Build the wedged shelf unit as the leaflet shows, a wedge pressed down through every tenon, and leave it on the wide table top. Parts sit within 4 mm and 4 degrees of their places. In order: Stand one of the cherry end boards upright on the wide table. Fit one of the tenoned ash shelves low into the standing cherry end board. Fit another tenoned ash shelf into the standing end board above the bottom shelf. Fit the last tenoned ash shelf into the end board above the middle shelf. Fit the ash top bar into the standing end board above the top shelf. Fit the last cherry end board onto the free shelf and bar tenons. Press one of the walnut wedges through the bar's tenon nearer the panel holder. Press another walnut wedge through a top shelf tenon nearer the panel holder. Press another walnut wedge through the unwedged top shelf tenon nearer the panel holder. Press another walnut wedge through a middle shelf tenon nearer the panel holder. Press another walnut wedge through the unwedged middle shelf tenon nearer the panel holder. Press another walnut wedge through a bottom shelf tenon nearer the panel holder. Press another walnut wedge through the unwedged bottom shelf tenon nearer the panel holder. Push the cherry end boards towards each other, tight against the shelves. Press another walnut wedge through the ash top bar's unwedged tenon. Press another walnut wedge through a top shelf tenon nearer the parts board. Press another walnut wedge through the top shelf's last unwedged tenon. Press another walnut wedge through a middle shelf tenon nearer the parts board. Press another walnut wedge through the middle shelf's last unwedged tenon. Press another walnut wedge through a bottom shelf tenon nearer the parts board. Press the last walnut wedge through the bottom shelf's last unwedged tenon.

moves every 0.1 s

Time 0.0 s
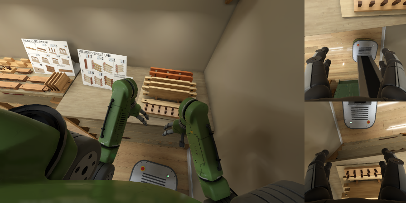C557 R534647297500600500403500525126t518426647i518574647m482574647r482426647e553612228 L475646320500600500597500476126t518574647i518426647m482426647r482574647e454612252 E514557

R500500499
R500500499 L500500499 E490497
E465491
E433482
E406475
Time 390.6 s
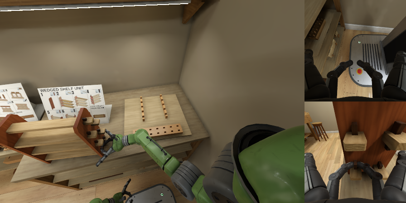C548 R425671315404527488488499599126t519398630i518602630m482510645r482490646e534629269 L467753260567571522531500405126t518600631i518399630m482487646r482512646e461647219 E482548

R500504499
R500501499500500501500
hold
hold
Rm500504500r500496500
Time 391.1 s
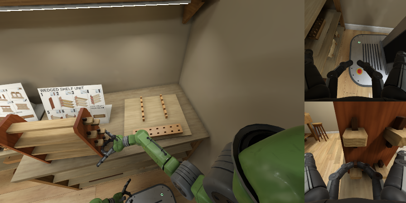C548 R425672315404526488488499599126t519398630i518601631m482510645r482490646e534629269 L467753260567571522531500405126t518600631i518399630m482487646r482512646e461647219 E482548

Rm500507500r500493500
Ri500500499m500508499r500492499
R500500500r500494500
Ri500500499m500500501r500499501
Ri500501500m500497501r500503501
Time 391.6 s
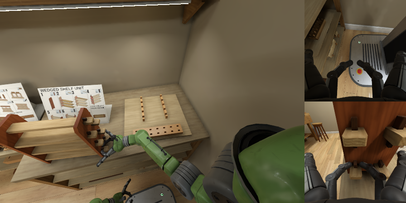C548 R425673315404526488488500599126t519399630i518601630m482517645r482483646e534629269 L467753260567571522531500405126t518600631i518399630m482487646r482512646e461647219 E482548

Rm500496501r500506501
Rr500507501
Rm500498500r500507501
Rr500506500
Rr500504499
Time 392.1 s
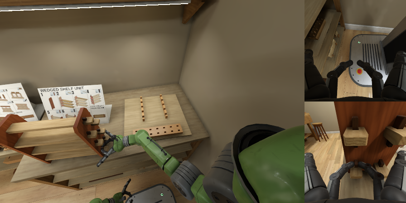C548 R425673315404526488488500599126t519399630i518601630m482514646r482490647e534629269 L467753260567571522531500405126t518600631i518399630m482487646r482512646e461647219 E482548

Rr500500498
Rm500498500r500494499
Rm500497500r500493499
R504499499r500492499
R508498500r500498500
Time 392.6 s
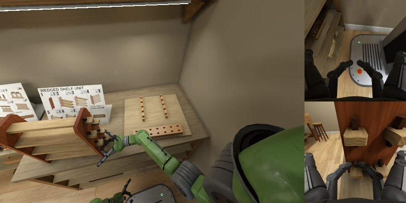C548 R426672315404526488488500599126t519398630i518601631m482512646r482484645e534629269 L467753260567571522531500405126t518600631i518399630m482487646r482512646e461647219 E482548

R519496501m500500499r500501501
R532494503r500503501
R540490504m500501500
R543487505r500502500
R535487504m500501501
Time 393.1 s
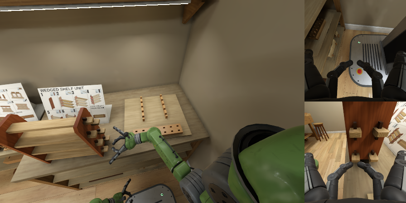C548 R444668318404526489488499599126t519399630i518601631m482513646r482487646e541628263 L467753260567571522531500405126t518600631i518399630m482487646r482512646e461647219 E482548

R523490503e506493493
R512494501 Le502501499
hold
hold
hold
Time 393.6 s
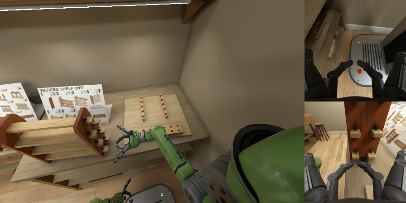C548 R448665318404526488488499599126t519399630i518601631m482513646r482487646e543626260 L467753260567571522531500405126t518600631i518399630m482487646r482512646e462647219 E482548

hold
hold
hold
R500500500
hold
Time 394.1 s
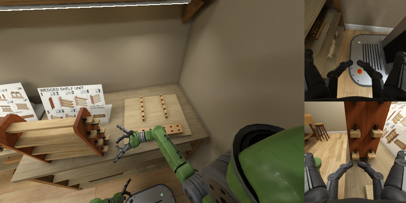C548 R448665318404526488488499599126t519399630i518601631m482513646r482487646e543626260 L467753260567571522531500405126t518600631i518399630m482487646r482512646e462647219 E482548

R500500500
